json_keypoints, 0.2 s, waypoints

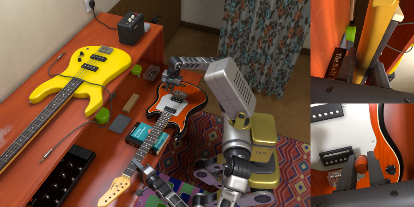R 401 -340 129, 17 2 -99, 95 -28 15, 18. L 518 145 85, 78 -63 -1, -3 -5 100, 22. Base. Camera 263 916 1368, 12 -67 -73, -99 -15 -3
{"right": {"points": [381.5, -342.8, 247.5, 383.3, -334.8, 126.3, 419.5, -345.2, 132.1]}, "left": {"points": [424.6, 219.9, 86.8, 517.6, 143.6, 106.4, 518.7, 145.9, 64.4]}, "base": [0.0, 0.0, 0.000]}

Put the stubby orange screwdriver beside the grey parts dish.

{"right": {"points": [396.6, -289.8, 243.5, 427.0, -293.8, 126.5, 454.8, -293.3, 137.5]}, "left": {"points": [424.6, 220.2, 82.8, 517.8, 144.5, 91.3, 518.3, 145.5, 71.4]}, "base": [-0.2, -0.1, 0.000]}
